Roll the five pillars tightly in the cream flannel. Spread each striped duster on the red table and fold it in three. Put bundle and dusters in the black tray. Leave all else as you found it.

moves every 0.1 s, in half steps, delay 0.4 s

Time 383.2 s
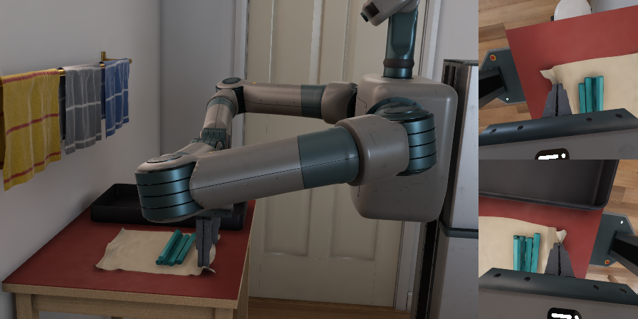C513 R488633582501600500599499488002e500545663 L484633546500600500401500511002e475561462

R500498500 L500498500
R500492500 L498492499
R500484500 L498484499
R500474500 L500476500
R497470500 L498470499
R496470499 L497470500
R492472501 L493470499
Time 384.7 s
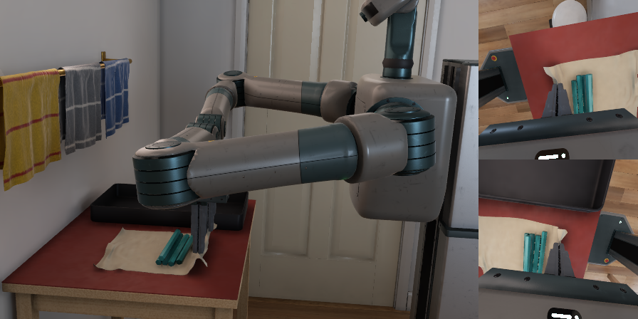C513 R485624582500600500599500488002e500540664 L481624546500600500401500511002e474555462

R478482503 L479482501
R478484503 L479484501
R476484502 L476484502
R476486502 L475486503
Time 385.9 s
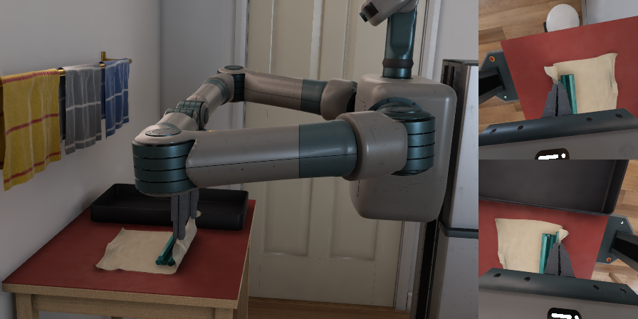C513 R473616584501600500599499488002e500536663 L469617548500600500401500511002e473550463

hold
L500498500
hold
hold
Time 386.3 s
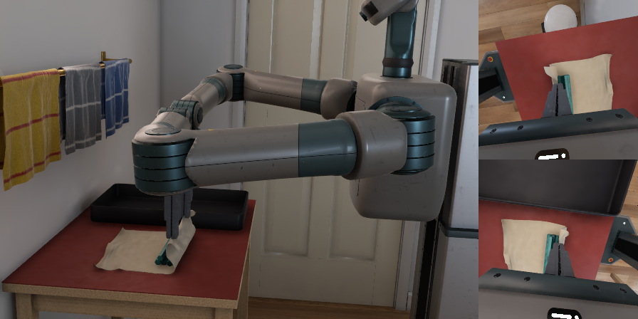C513 R469616584500600500599500488002e500535662 L465617548500600500401500511002e473550464

hold
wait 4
R506498499 L506496499
R511496499 L511496499
R517494498 L517492498
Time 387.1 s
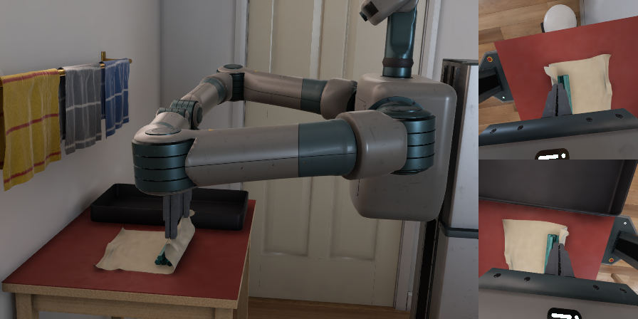C513 R469616584499600500599501488002e499535662 L465617548500600500401500511002e473550464

R522492497 L522492497
R525492497 L525492497
R526494495 L528494496
R525494497 L525494497
R521494496 L520494497
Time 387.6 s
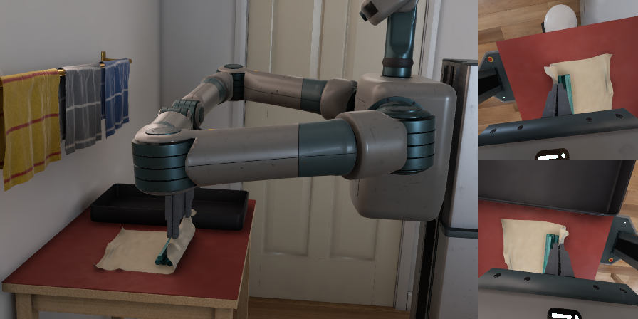C513 R470616584499600500599501488002e500535663 L466616548499600500401499511002e473550464

R508494499 L506494499
R494494501500500497500 L494494501
R483494502 L483494502
R479494501 L478494503
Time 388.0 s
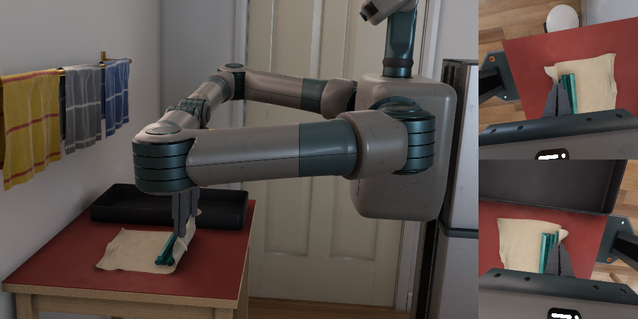C513 R475615584499600500599501488002e500534663 L471615547499600500401499511002e473549463

R476496502500500500500 L476496502
R476498502 L476498502
R476500502 L478500503
R478500503 L478502503
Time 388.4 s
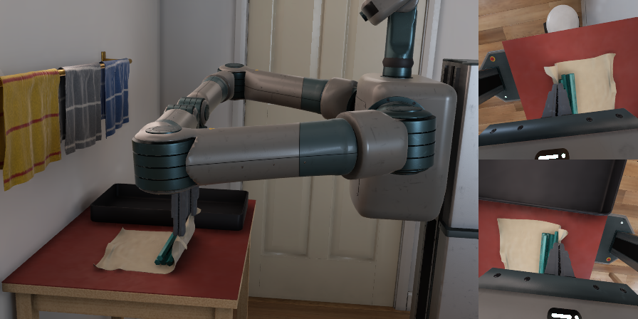C513 R473614584500600500599500488002e500534663 L469615548500600500401500511002e473549463

R478502503 L478502503
R478504503 L476504502
R478506503 L476504502
R478508503 L479506501
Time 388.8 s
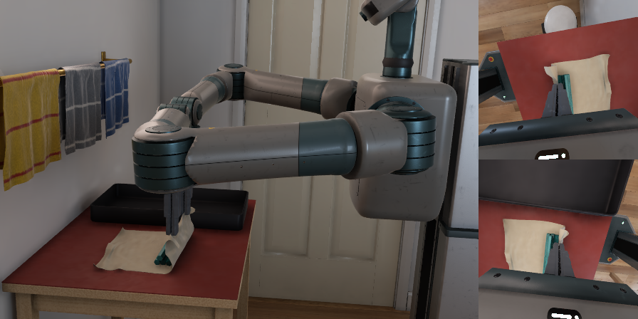C513 R469614584501600500599499488002e500534662 L465615548500600500401500511002e473549464

R478508503 L479508501
R479510501e495504491 L480510503e499504504
R479512501 L480512503e499504504
R482512501500500503500 L480512503e498504509
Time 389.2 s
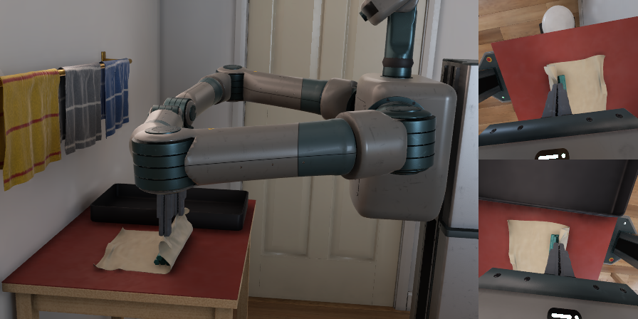C513 R465615585501600500599499489002e499535662 L461615548500600500401500511002e473549465

R486510502 L484510501
R489508501 L489508501
R494504501 L494504501
hold
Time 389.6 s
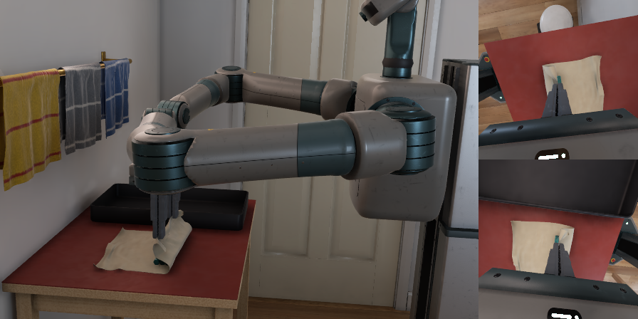C513 R461617585500600500599499488002e498536660 L457617549500600500401500511002e473550465

hold
hold
hold
hold
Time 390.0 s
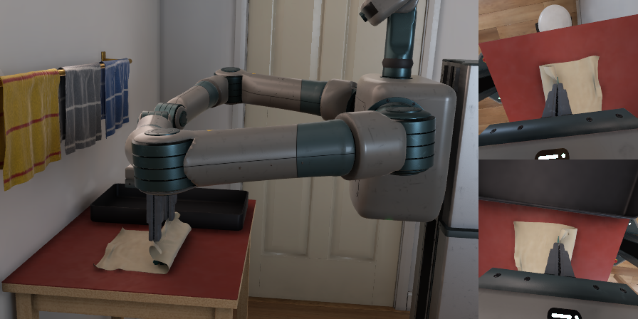C513 R459619585500600500599500488002e498537660 L455619549500600500401500511002e472550466

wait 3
R497500500 L498500499
R494504501 L493504499
R489508501 L487508500
R484512501 L484512501
R482512501 L483512502
R480514503 L483514502
R483514502500500500500 L482514501
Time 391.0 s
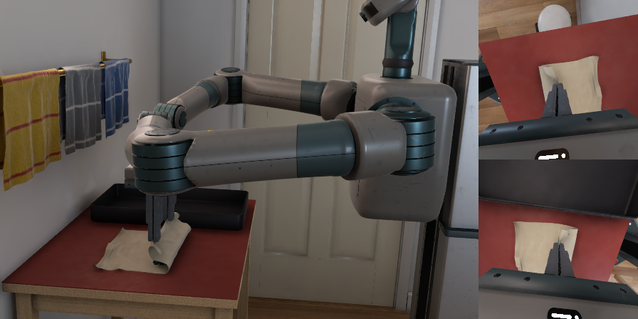C513 R458619585499600500599500489002e498537659 L454620549500600500401500511002e472551466

R483516502 L483516502
R484516501 L484516501
R486518502 L486518502
R486518502 L486518502
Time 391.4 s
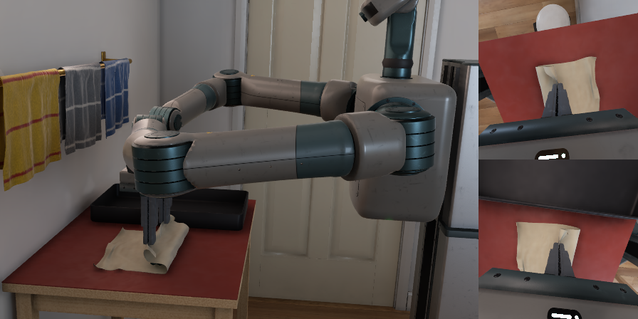C513 R455622586500600500599500489002e497539658 L451622550500600500401500511002e472552468

R489520501 L487520500
R490520500 L489520501
R493522499 L493522499
R496518499 L494518501
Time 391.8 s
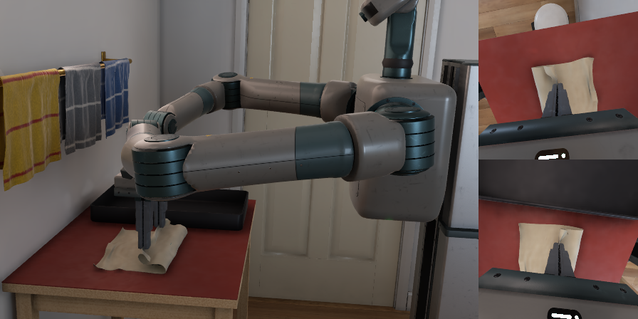C513 R452625586500600500599500488002e496541657 L448625550500600500401500511002e472554468

R497514500 L497514500
L500508500
hold
hold
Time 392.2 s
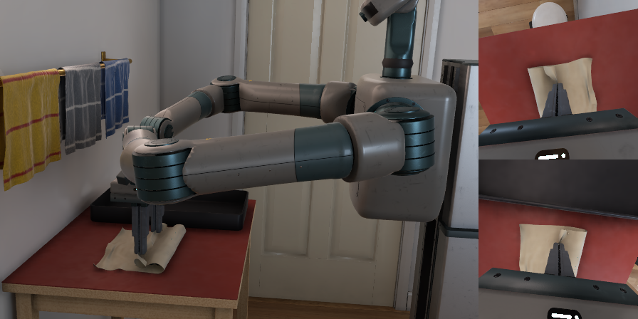C513 R450628586500600500599500488002e496543656 L446628550500600500401500511002e472556469

hold
hold
hold
hold
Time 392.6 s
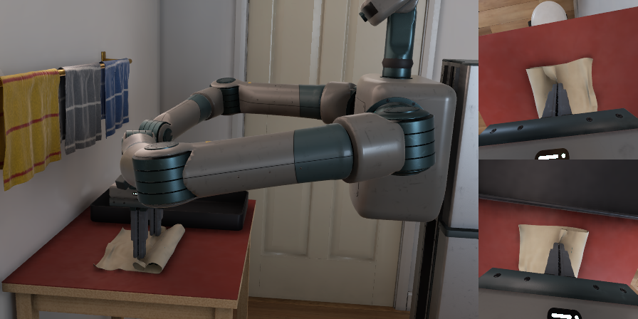C513 R450630586500600500599500488002e496545656 L446630550500600500401500511002e472557470

hold
hold
R503500500
R503502500 L503500500
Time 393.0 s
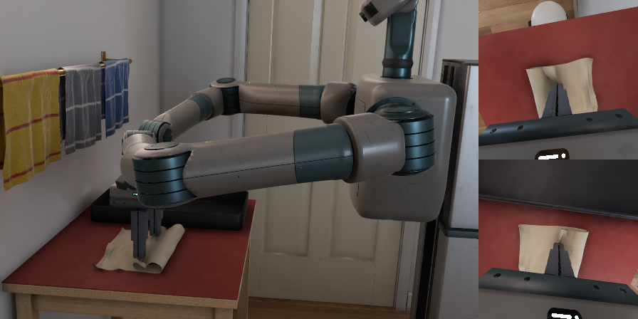C513 R450630586500600500599500488002e496545656 L446631550500600500401500511002e472557470

R503504500 L504504498
R503506500 L506506499
R506506499 L506508499
R507506498 L506508499
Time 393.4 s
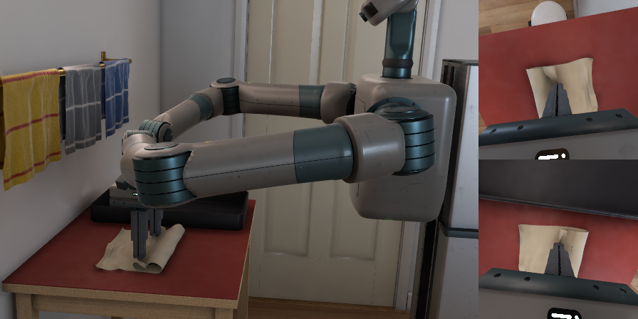C513 R450630586500600500599500488002e496545656 L446631550500600500401500511002e472557470

R508506499 L508506499
R508504499 L508504499
R508502499 L508502499
L508500499
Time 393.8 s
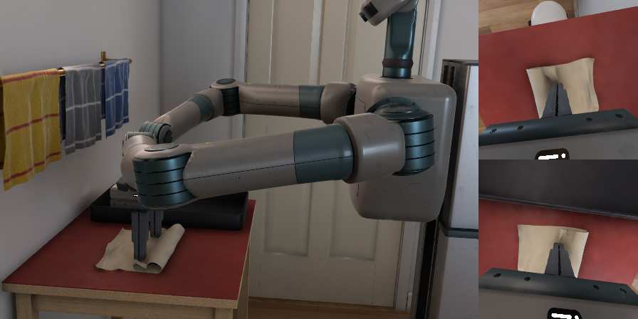C513 R450632586500600500599500488002e496545656 L446632550499600500401500511002e473558469

R506500499
hold
L503500500
hold
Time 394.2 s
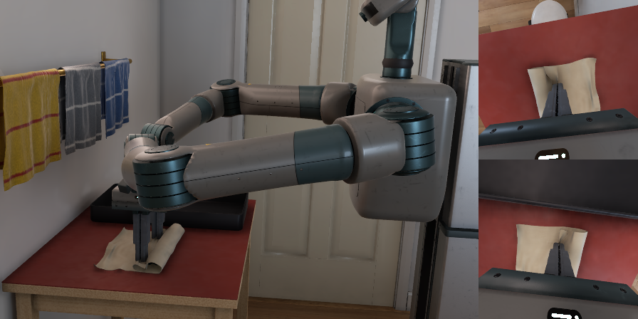C513 R451632586500600500599500488002e496546656 L447632550499600500401499511002e473558469

hold
hold
hold
hold
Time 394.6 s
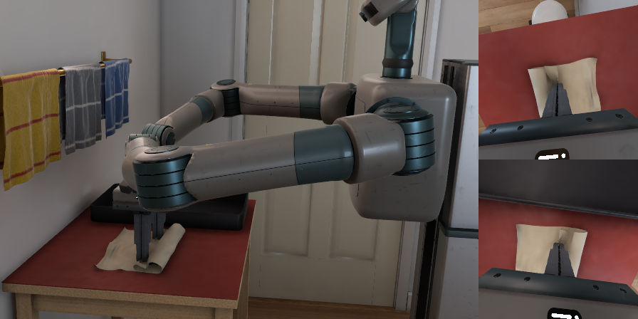C513 R451633586500600500599500488002e496546657 L447632550499600500401499511002e473558469

hold
hold
hold
R503498500500500500506 L503498500500500500510
L501498498500500500506
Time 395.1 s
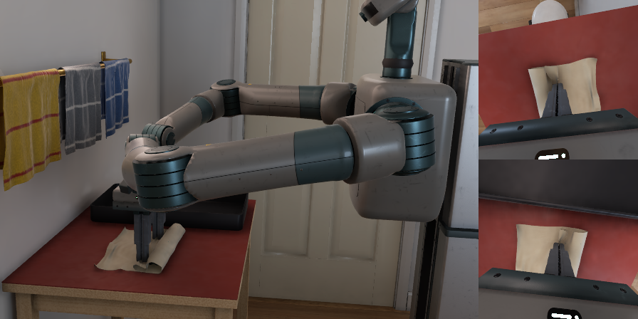C513 R452633586500600500599500488002e496546657 L447633550499600500401499511002e473558469

hold
R500498500
R497498500500500500506 L500498500500500500506
R494496501 L494498501
R493496499 L492498501
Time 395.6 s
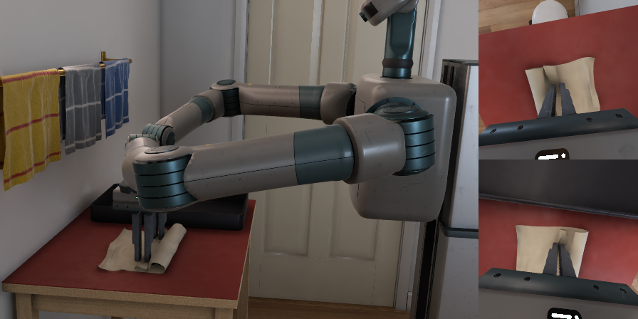C513 R452633586500600500599500488006e496546657 L448633550500600500401500511006e473558469

R493496499 L492496501
R494496501e495494491
Le498496506
hold
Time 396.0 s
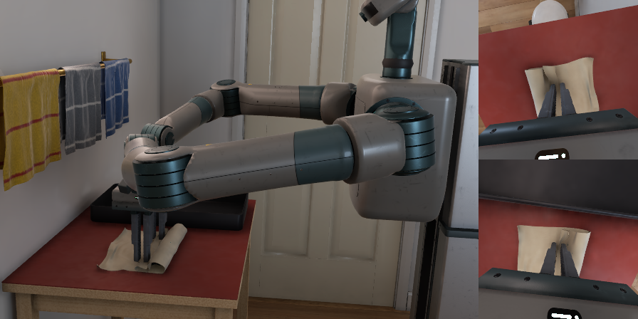C513 R451633586500600500599500488012e496546656 L447633550500600500401500511012e473558469

hold
hold
hold
R501488498 L500488500
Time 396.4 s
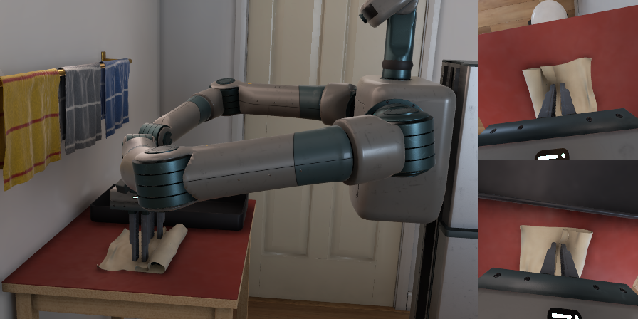C513 R450632586500600500599500488012e495545656 L446632550500600500401500511012e472558470

R500476500 L498476499
R496464499 L496464499
R489458501500500500503 L490460500500500500503
R476466502 L479466501
R464480505500498500500 L466480504500498500500
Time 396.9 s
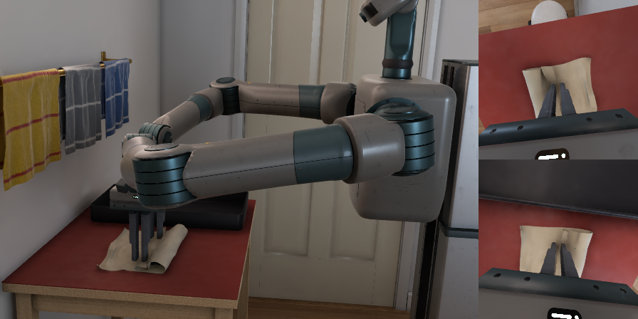C513 R450632586500600500599500488012e495544656 L446632550500600500401500511012e472557470

R452492506 L454490505
R448498505500496500504 L448496505500496500504
R446500504 L447498507
R445502506 L448502505
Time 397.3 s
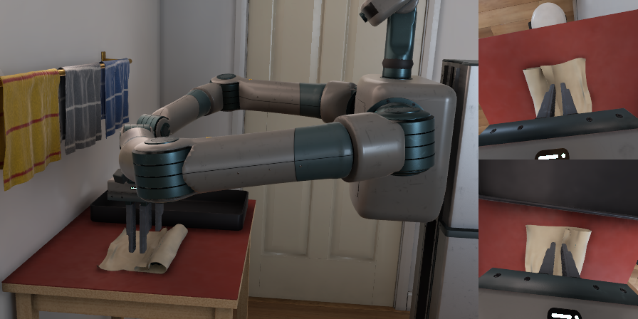C513 R448626587500600500599500488015e495541655 L444626550500600500401500511015e472554470

R449510506 L454512505500498503500
R456520504 L459520504
R466524504 L468524503
R478522503 L479522501
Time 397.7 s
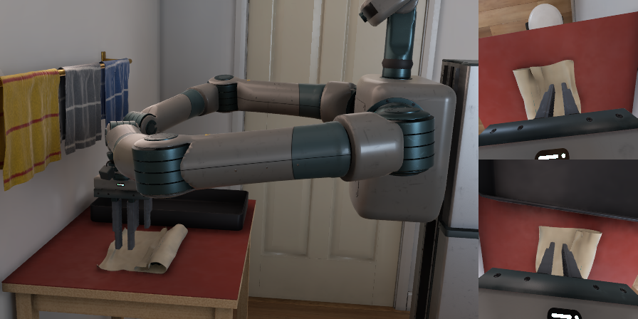C513 R439626588501600500600499490019e493542652 L436626551500600500400500509019e471554474

R489514501 L489514501
hold
R500500500
hold
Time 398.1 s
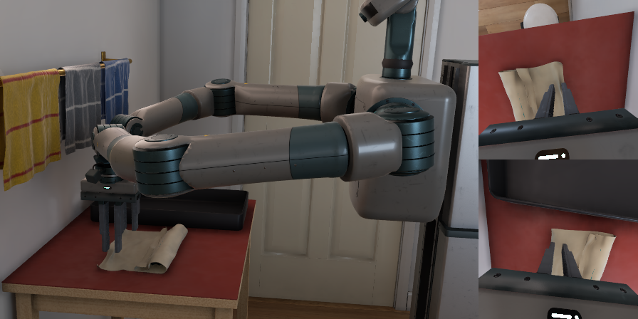C513 R431628589501600500600499490019e492545647 L428628552500600500400500508019e471555478

hold
R503498500500498500500
hold
hold
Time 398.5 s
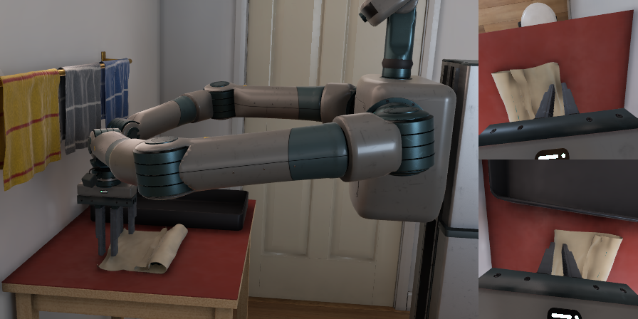C513 R430630589500600500600500490019e491546646 L426630552499600500400499508019e471556479

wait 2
R503502500 L504502498
R503506500 L506506499
R506508499 L508510499e500502503
R506508499 L508510499
R506506499
hold
